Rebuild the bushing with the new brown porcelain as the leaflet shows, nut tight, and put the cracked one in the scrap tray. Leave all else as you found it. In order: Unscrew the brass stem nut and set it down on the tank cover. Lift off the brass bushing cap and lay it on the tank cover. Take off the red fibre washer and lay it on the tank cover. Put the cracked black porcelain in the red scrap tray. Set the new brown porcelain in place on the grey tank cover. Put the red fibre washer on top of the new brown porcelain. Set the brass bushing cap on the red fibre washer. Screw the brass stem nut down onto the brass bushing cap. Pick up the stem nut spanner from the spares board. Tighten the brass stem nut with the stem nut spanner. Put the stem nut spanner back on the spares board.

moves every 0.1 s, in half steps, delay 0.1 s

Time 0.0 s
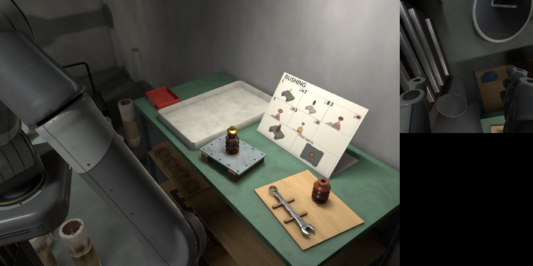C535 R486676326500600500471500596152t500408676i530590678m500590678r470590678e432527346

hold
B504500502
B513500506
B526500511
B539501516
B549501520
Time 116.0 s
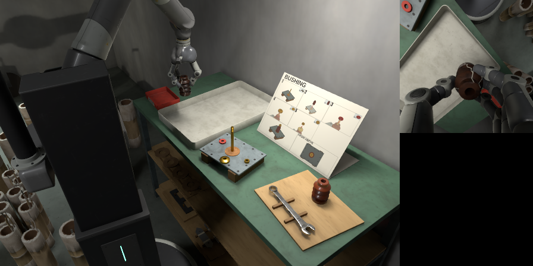C535 R473659581496600501403496523044t500469676i530522676m500537679r470521676e445532506

R507496484 B509500500
R505496485 B508500500
R506498487 B506500500
R505498490 B505500500
R503498492 B504500500
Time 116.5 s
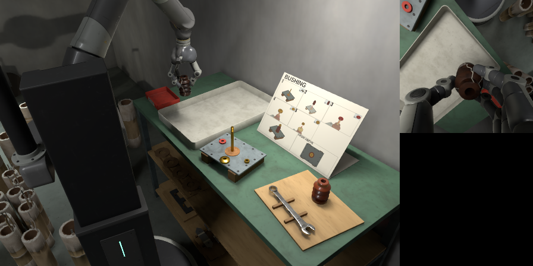C535 R473659581496600501403496523044t500469676i530522676m500537679r470521676e443531508

R500498496 B503500500
R499498496
hold
hold
hold
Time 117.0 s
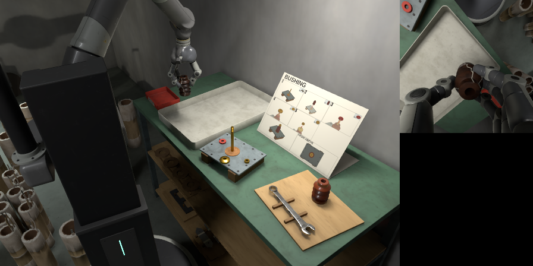C535 R473659581496600501403496523044t500469676i530522676m500537679r470521676e443530509

R500498500
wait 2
R490500517500498500500
R478502537
R465506559500496500500
R456508573500494500500
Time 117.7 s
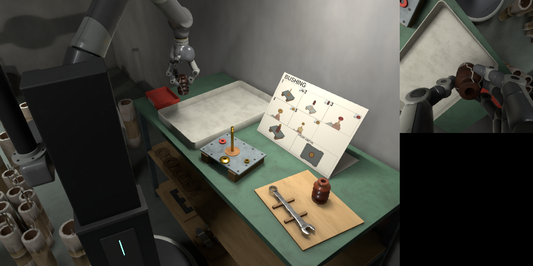C535 R471659584496600501403496522044t500469676i530522676m500537679r470521676e442532511

R449508583500492500500
R448508585502492499500
R448508585502492499500
R448508585502492499500
R448510587502494499500
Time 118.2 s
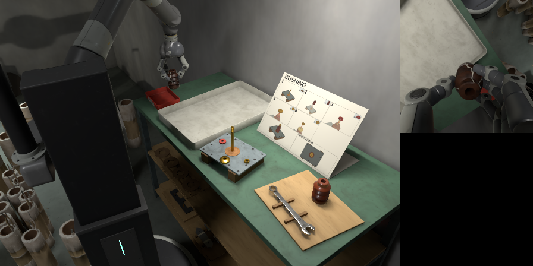C535 R457662607496600500401496515044t500469676i530522676m500537679r470521676e438542525

R448510587500494500500
R448512585500492500500
R451516582503492501500
R458532573503494501500
R466552561502496499500
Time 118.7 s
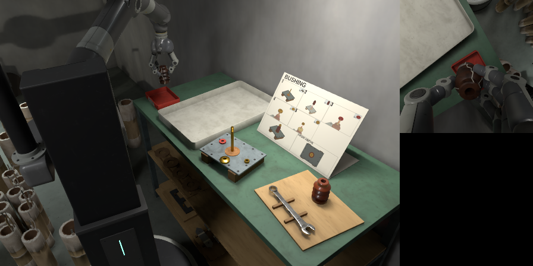C535 R443666630495600499400495509044t500469676i530522676m500537679r470521676e431560540

R477570539502496499500
R488574520
R498560507
R503542501
R502522499
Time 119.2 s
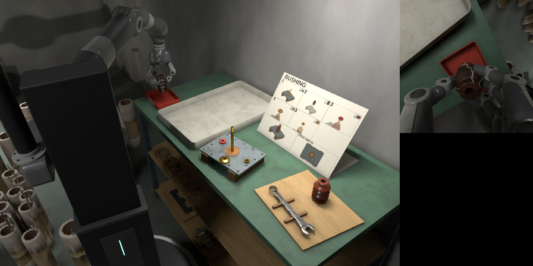C535 R437685640496600499400496506044t500469676i530522676m500537679r470521676e427580549

hold
hold
hold
R502512499
R500528500
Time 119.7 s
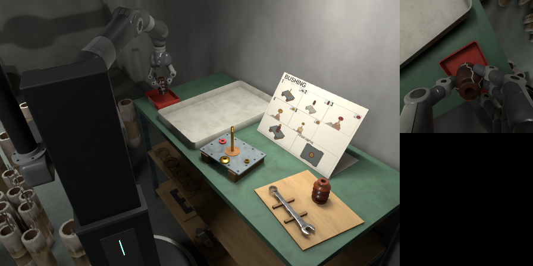C535 R437687640496600500400496506044t500469676i530522676m500537679r470521676e427581549

R499542498
R500546500
R500546500
R500542500
R500530500
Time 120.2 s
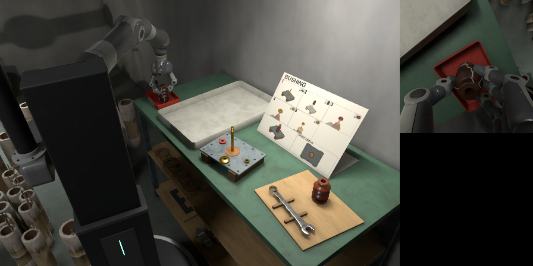C535 R437699640496600500400496506044t500469676i530522676m500537679r470521676e427589551

R499516498
R500504500
hold
R500498500
hold
R499498498t500517496i500492497m500480495r500494498
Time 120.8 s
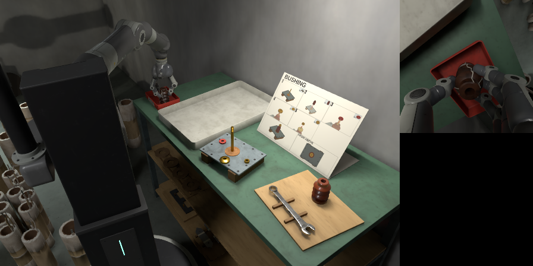C535 R437703640496600500400496506044t500469676i530522676m500537679r470521676e427593551

Rt500506499i500497499m500493499r500498499
R500500500t500499500i500501500m500501500r500501500
R500500500t500498499i500503500m500502500r500502500
Rt500497499i500504500m500503500r500503500
Rt500496500i500504500m500504500r500504500
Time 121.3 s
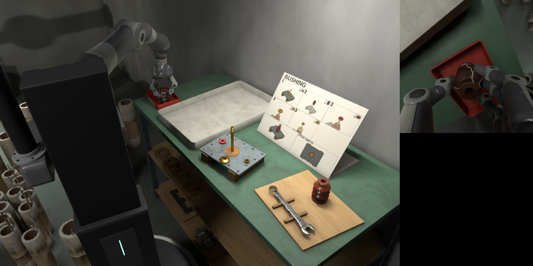C535 R437703640496600500400496506048t500468676i530523677m500539679r470522676e427593551

Rt500488500i500518501m500511500r500518501
Rt500486500i500523501m500514499r500527501
Rm500508499r500521501
Ri500508500m500500499r500509500
Rm500495500r500501500
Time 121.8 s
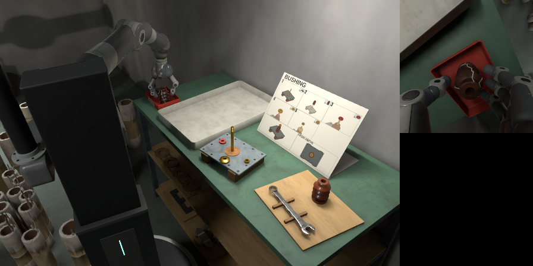C535 R437703640496600500400496506072t500456676i530542678m500551678r470543678e427593551

hold
hold
hold
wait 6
R500496500499500498500
R500480500501498497500
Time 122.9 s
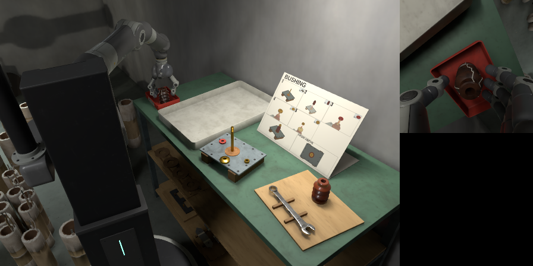C535 R437703640496600500400496506072t500452675i530547678m500547678r470547678e427593551

R498458501500494496500
R499432498500490496500
R497414499500488496500
R499402498499488496500
R499400492499486498500
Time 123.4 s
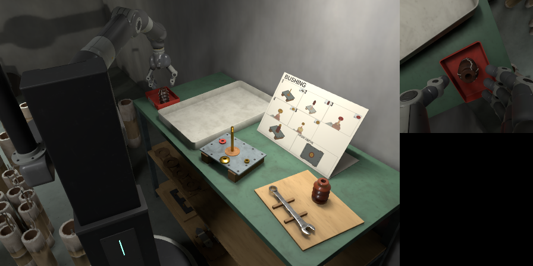C535 R437686640500600501400500498072t500452675i530547678m500547678r470547678e426581550

R498410473500486500500
R495424450498486501500
R495444433498486501500
R494464425498488501500
R496478435498490501500
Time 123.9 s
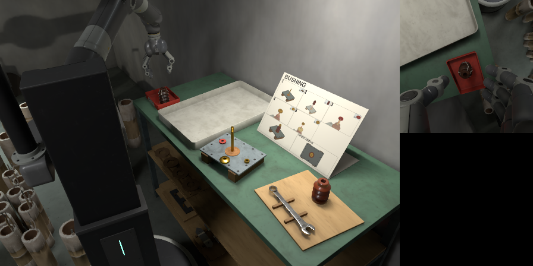C535 R436666628500600501401500484072t500452675i530547678m500547678r470547678e427557540

R497486454498492501500
R498494477
hold
hold
hold
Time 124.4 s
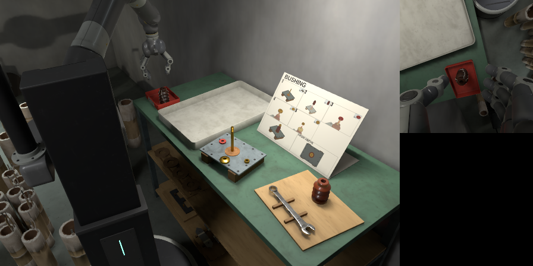C535 R435663620500600501402500480072t500452675i530547678m500547678r470547678e428546533

R499500498 B499500500
B492500500
B479500500
R503498497500500500500 B465500500
R504496494 B454500500
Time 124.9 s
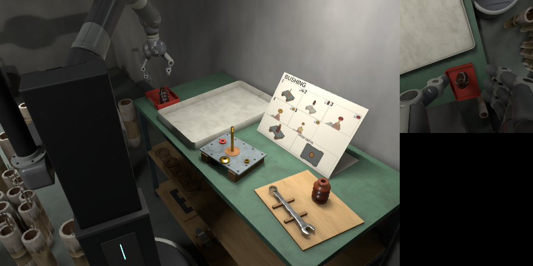C535 R437664614500600500402500480072t500452675i530547678m500547678r470547678e429547529

B446500500
B443500500
B444500500
B450500500
B459500500
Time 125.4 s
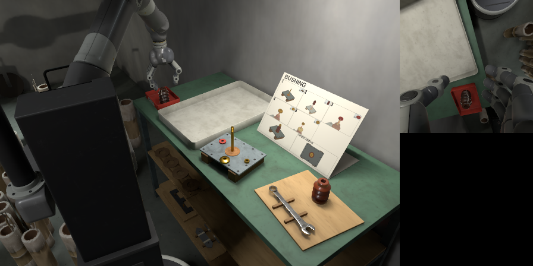C535 R449663586500600500402500480072t500452675i530547678m500547678r470547678e440547503

B471500500
B485500500
B496500498
B501500491
B501500482
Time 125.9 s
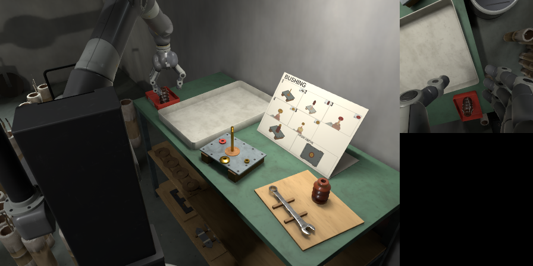C535 R454663577500600501402500480072t500452675i530547678m500547678r470547678e446546490

B500500473
R504498499 B500500465
B500500457
R502500499 B500500450
B500500444
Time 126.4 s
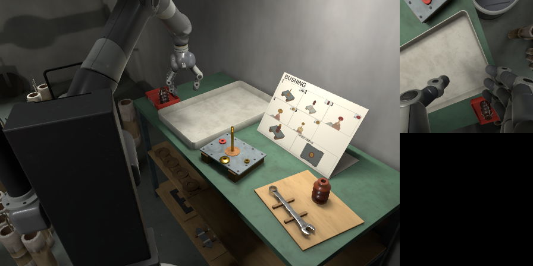C535 R477663572500600500400500493072t500452675i530547678m500547678r470547678e455547487

R502500499 B500500438
B500500432
R502500499 B501500428
B500500425
B500500422
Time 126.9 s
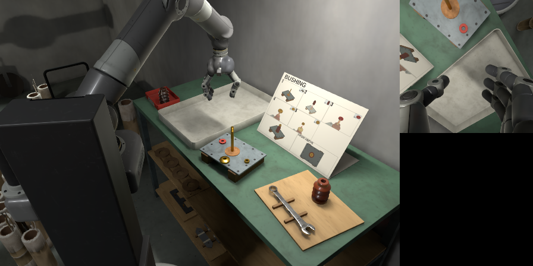C535 R514663555500600500401500516072t500452675i530547678m500547678r470547678e476547477

B500500420
B500500419
B500500420
B500500421
B500500423
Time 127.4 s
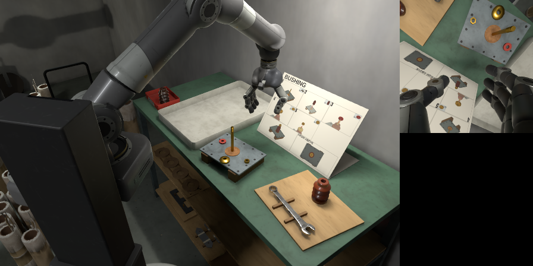C535 R560663517500600500412500548072t500452675i530547678m500547678r470547678e497547458

B500500425
B500500429
B500500434
B500500439
B500500445
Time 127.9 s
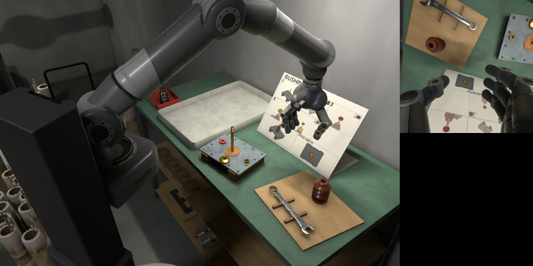C535 R587663476500600500428500570072t500452675i530547678m500547678r470547678e510547436

R499500503 B500500452
B500500460
B500500468
B500500475
R499500503 B500500483
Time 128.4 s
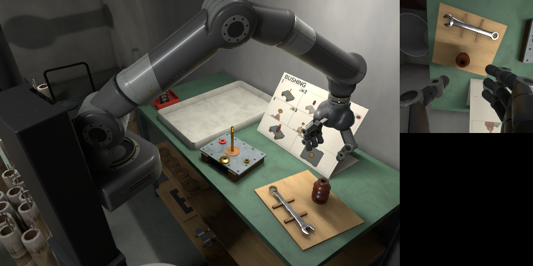C535 R596663451500600500440500580072t500452675i530547678m500547678r470547678e514547421

B500500492
hold
R499500503
hold
hold
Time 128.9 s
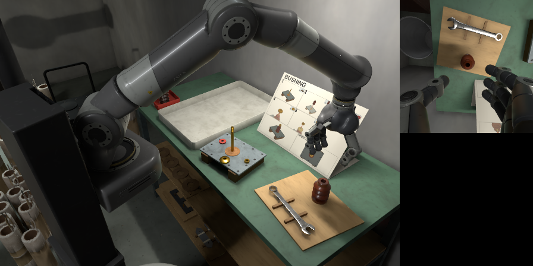C535 R597663446500600500442500582072t500452675i530547678m500547678r470547678e515547418

R500518500
R499540503
R499562503
R501574502
R498580501
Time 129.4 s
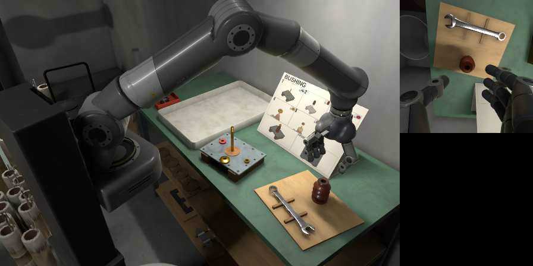C535 R597674446500600500442500582072t500452675i530547678m500547678r470547678e517551419

R498578501
R498570501
R500560500
R500554500
R500550500
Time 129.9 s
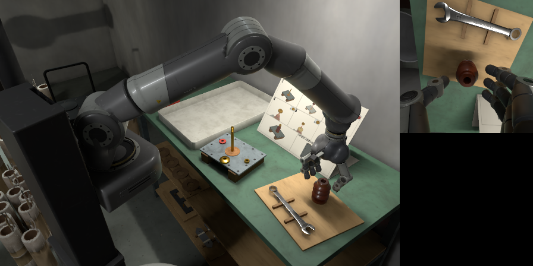C535 R597692446500600500442500582072t500452675i530547678m500547678r470547678e524562420

R500542500
R500530500
R500514500
hold
hold
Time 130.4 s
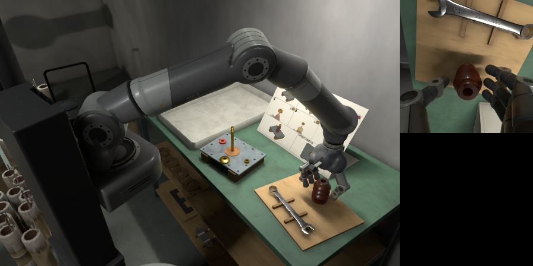C535 R597702446500600500442500582072t500452675i530547678m500547678r470547678e526569421

R498500501t500504500i500496500m500496500r500496500
Rt500512500i500488500m500488500r500488500
Rm500488500
Rt500512500i500488500m500488500r500488500
Rt500511500i500489500r500488500
Rt500504500i500489500m500501499r500489500
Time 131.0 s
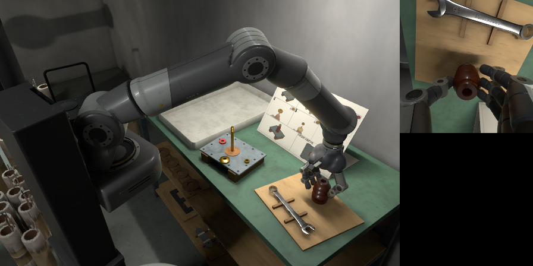C535 R597702447500600500442500582050t500463676i530533678m500536678r470534678e526568421

Rt500498500i500489500m500501499r500489500
Rt500510497i500498499m500492498r500499499
Rt500521494i500496498m500485498r500496498
Rt500530489i500493496m500482496r500493496
Rt500526491m500480496
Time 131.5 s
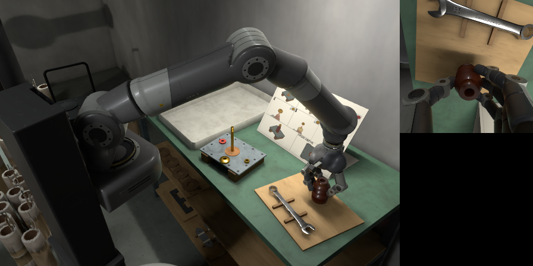C535 R597702446500600500442500582047t500468675i530524677m500537678r470524677e526568421

Rt500525491i500491497m500475494r500490497
Rm500474494
hold
Ri500492498
R500498500
R500480500
R500458500
R502428499
R501406497501502502500
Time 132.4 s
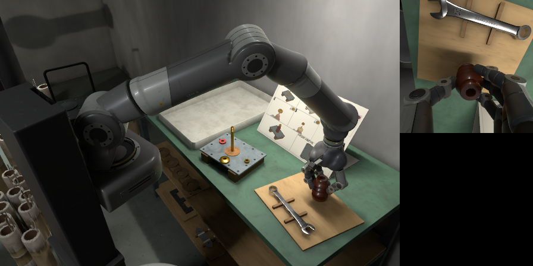C535 R597698446500600500442500582044t500471674i530522676m500538678r470522676e525565420

R501396497
R499394498
R498394501
R494396507501502502500
R479402519
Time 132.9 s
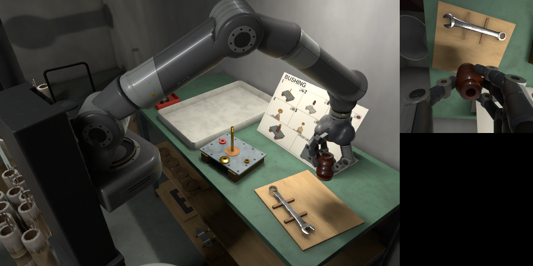C535 R597671446500600501443499582044t500471674i530522676m500538678r470522676e517550418

R461414532
R442438549503502501500
R428462558
R424482562
R421494566
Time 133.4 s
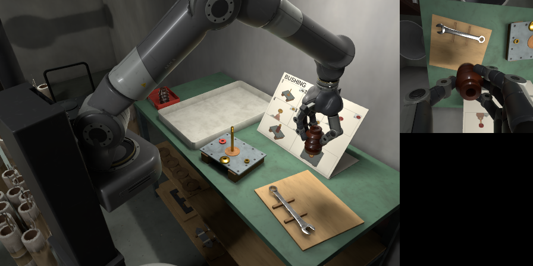C535 R587652455500600502444498583044t500471674i530522676m500538678r470522676e505535421

R420498564
R420498564501500502500
R420498564
R421500566501502502500
R421500566
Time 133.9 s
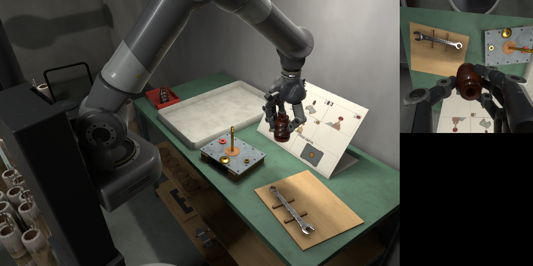C535 R562651474499600503445497583044t500471674i530522676m500538678r470522676e494526427

R420498564501500502500
R420498564
R420498564
R420500564501502502500
R424500562
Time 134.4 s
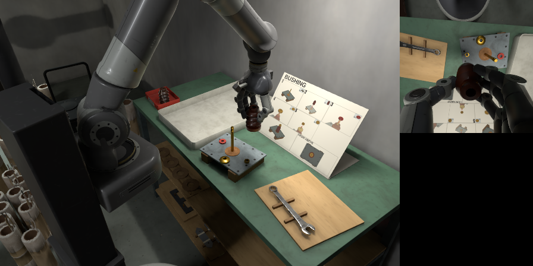C535 R539651492499600503445497584044t500471674i530522676m500538678r470522676e485522434

R432506557503500501500
R443514546
R467522526501500502500
R490526508
R500516500
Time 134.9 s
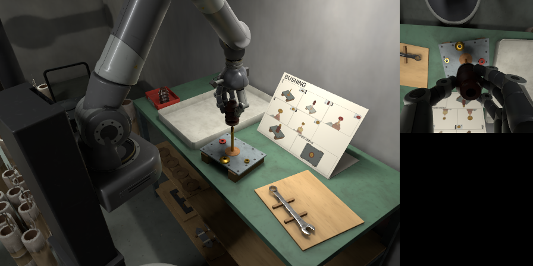C535 R523655505498600503446496584044t500471674i530522676m500538678r470522676e481522441

hold
R499498498
hold
hold
hold
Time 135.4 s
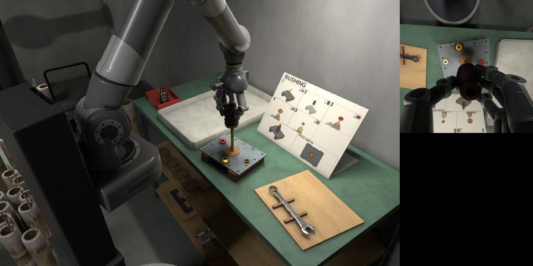C535 R523657505498600504446496584044t500471674i530522676m500538678r470522676e483523442

hold
hold
Rt500524492i500492497
R501498497
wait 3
R502502499
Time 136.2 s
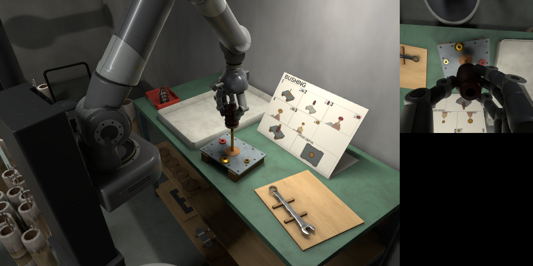C535 R523657505498600504446496584044t500470675i530522676m500538678r470522676e483522441

R504506499503500501500
R504508499
R502506499
R500506500
R498506501
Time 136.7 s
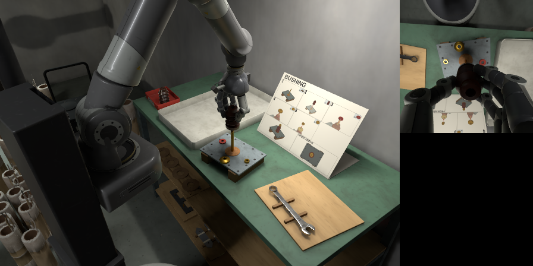C535 R524659505497600505446494584044t500470675i530522676m500538678r470522676e484523441

R500508500
R500504500
hold
hold
hold
R500516500
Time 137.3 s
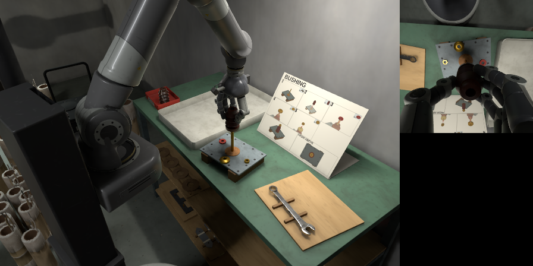C535 R524661505497600505446494584044t500470675i530522676m500538678r470522676e485524442

R500536500
R500554500
R500564500
R499570498
R500568500
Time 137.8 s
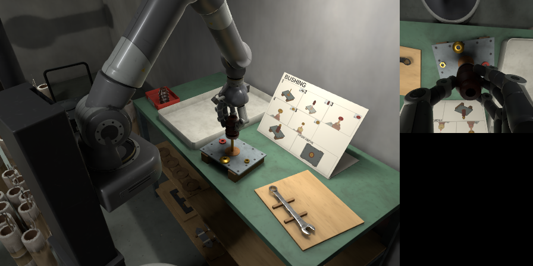C535 R523672505497600505446494584044t500470675i530522676m500538678r470522676e490530447

R500562500
R501554497
R499538498
R499522498
R500508500
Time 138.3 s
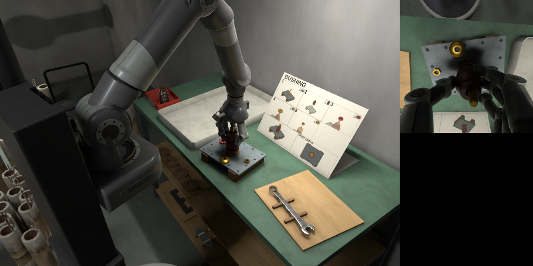C535 R524689505497600504446494584044t500470675i530522676m500538678r470522676e497539453

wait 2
Rt500519494i500494498m500478495r500494498
Rt500510500i500504502m500485499r500506503
Rt500486508i500545507m500508505r500544507
R500500500t500455507i500581495m500533504r500579495
Rt500444501i500587480m500542500r500586479
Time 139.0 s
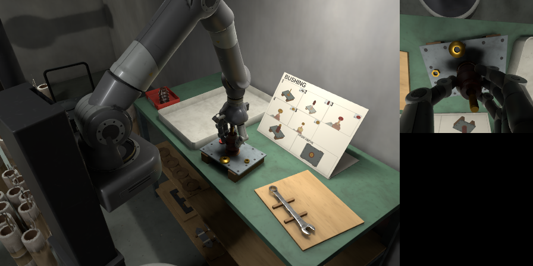C535 R524690505497600505446494584046t500470676i530525678m500539680r470526678e497539453

Rt500451494i500558476m500541495r500559475
hold
Ri500511491r500511491
Rt500494497
R500496500500502500500t500501498m500497499
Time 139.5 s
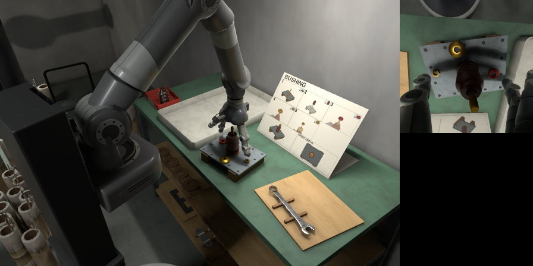C535 R524690505497600505446494584152t500410678i530622660m500589679r470623659e497540453

R499484498498508501500t500510499m500489500
R499470498497518499500t500510499m500489499
R500452500497530499500t500510499m500490499
R499436503497538499500t500508499m500490499
R499428503495544498500t500507500m500488500
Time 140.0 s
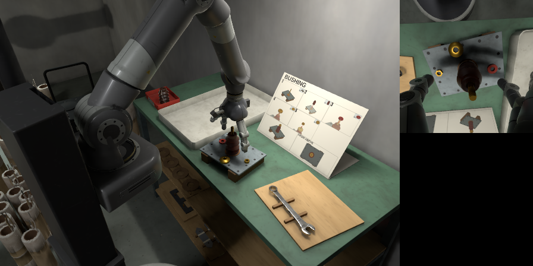C535 R524683505498600504458496591134t500420676i530624657m500577678r470622660e493535453

R499426503495546498500t500507500m500488500
R497434508496546500500t500507500m500487500
R491446516496544501500t500507500m500488500
R480470538496544501500t500508499m500488500
R471494559498546501500t500508500m500488499
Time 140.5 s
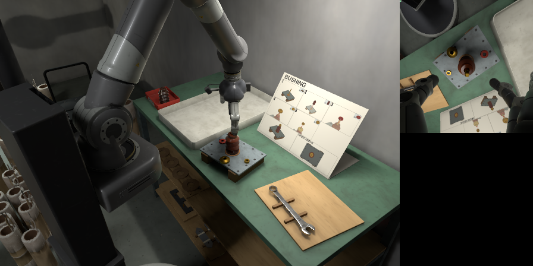C535 R523665507500600501501499600105t500430676i530625657m500558678r470622660e480525452

R467508564500546500500t500509500m500488494
R470514559500544500500t500510500m500488489
R476530544500544500500t500510500m500487484
R484548530500546500500t500510500m500489488
R492570514500546500500t500509499m500490494
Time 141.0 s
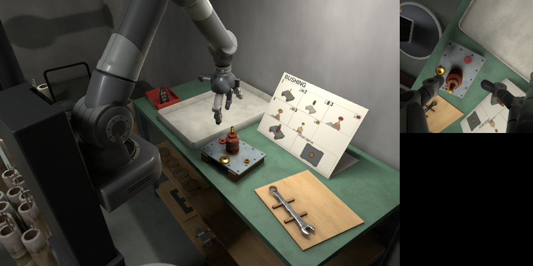C535 R515668522500600500544500590072t500443676i530625657m500537666r470622660e475530463

R499586503502542499500t500511492m500497498
R501590497502528499500t500512487m500496499
R501586497502516499500t500512484m500498500
R500570500t500512488
R500550500t500509493
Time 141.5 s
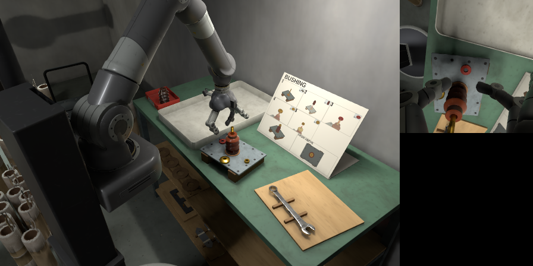C535 R514690524500600499571501570044t500461664i530625657m500528660r470622660e478542476

R500524500t500503502m500497499
R499506498t500501504i500495504m500488495r500500499
Rt500498500i500501500m500501500r500503497
Rt500503498i500501499m500503501
R500502500r500505496
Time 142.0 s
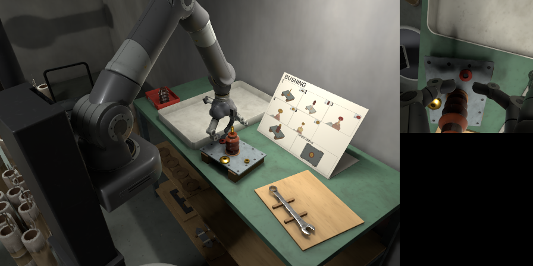C535 R514697524500600500571500570031t500468660i530622659m500521658r470620661e480547478

R500512500m500503501r500505496
R500522500r500504496
R499530498
R498532501r500502498
R498526501r500504496
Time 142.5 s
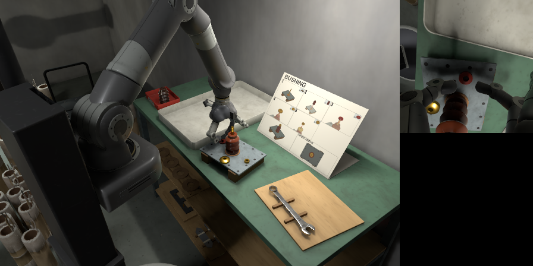C535 R514700524500600500571500570034t500470658i530624657m500527660r470623659e481550480

R500518500
hold
Rr500503497
hold
R500500500
